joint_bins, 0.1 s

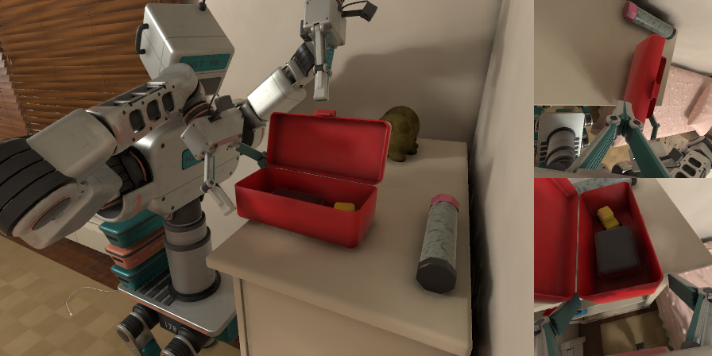R joints 129 47 -71 140 -139 134 45, 469 -220 362, 65 -4 -76, -7 -100 0, 144. L joints 141 9 -79 64 -92 111 -148, 540 -59 537, 13 -46 -88, -4 -89 46, 0. Torso joints 189. Camera 776 -701 635, -47 80 -38, 87 49 -5

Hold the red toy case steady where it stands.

128 128 128 128 128 128 128 254 117 129 134 127 132 117 129 1 128
